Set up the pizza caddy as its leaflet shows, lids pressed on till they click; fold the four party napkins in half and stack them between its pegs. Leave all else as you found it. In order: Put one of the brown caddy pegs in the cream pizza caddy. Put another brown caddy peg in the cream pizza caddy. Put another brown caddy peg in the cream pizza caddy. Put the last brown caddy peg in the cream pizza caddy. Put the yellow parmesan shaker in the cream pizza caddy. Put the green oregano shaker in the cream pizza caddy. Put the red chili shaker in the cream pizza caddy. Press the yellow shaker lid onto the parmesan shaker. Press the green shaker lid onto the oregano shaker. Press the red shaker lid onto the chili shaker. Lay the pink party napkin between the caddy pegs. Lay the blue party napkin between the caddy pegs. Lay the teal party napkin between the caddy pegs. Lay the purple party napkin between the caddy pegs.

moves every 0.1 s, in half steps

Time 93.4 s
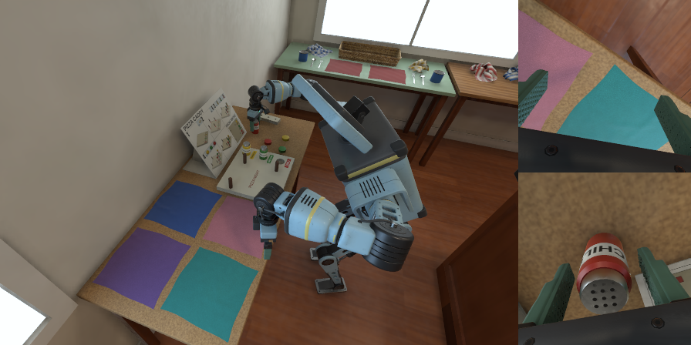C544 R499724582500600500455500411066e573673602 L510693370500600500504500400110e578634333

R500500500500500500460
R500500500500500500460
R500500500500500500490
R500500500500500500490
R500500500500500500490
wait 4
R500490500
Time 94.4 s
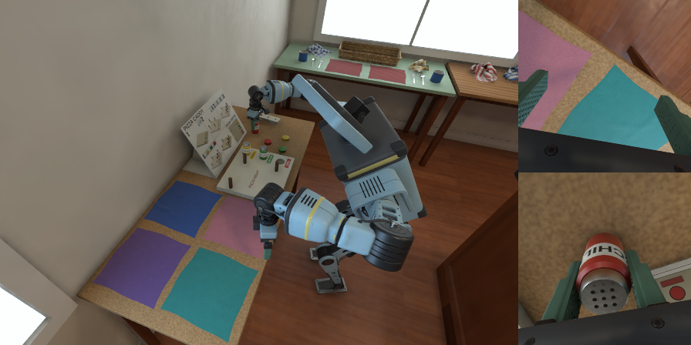C544 R499724582500600500454500411042e573673602 L510693370500600500504500400110e578634333

R500478500
R499460498
R500444497
R503428490500498500500
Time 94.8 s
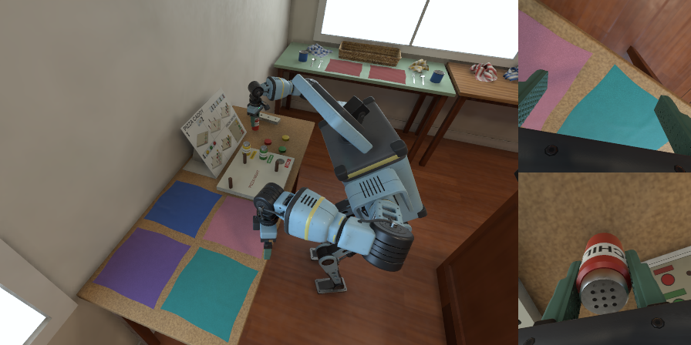C544 R499718582500600500454500411042e573671601 L510693370500600500504500400110e578634333

R508422477500496500500
R522442449499492498500
R535468422499490498500
R541486410500488500500
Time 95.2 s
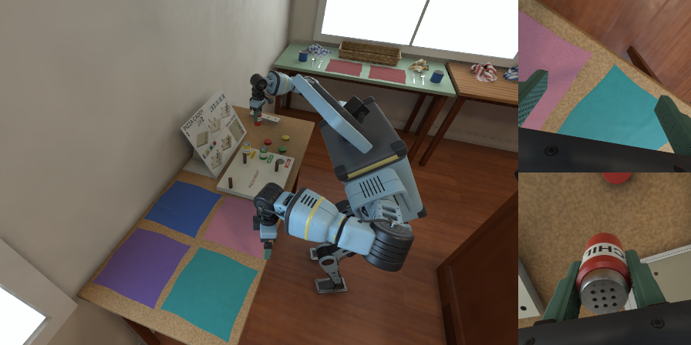C544 R504704571500600500459500409042e572668601 L510693370500600500504500400110e578634333

R543496406500488500500e498490497
R544500405499488498500
R543500406499486498500
R543500406499486498500
